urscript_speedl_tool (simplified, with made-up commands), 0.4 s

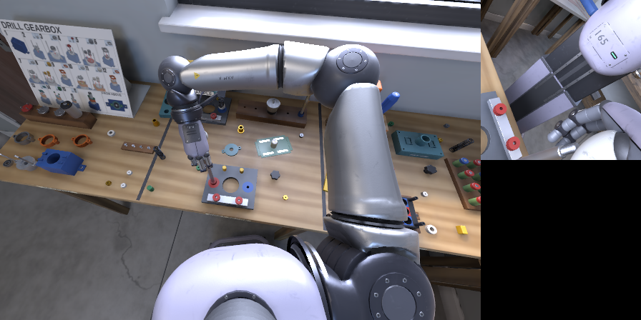R -90 429 222, 0 100 1, 22 1 -98, 23, tips 13 21 104, 20 57 105, 5 57 105, -9 34 56. Base. Head -6 63. Camera 617, 0 89 45, 100 0 0

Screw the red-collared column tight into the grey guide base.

speedl(in_tool([-0.001, -0.002, 0.000, 0.00, 0.00, -2.15]), a=5)
rq_move(183)
set_thumb([0.000, 0.000, 0.000])
set_index([0.000, 0.000, 0.000])
set_middle([0.000, 0.000, 0.000])
set_ring([0.000, 0.000, 0.000])
set_base([0.000, 0.000, 0.000])
set_head([0.00, 0.00])
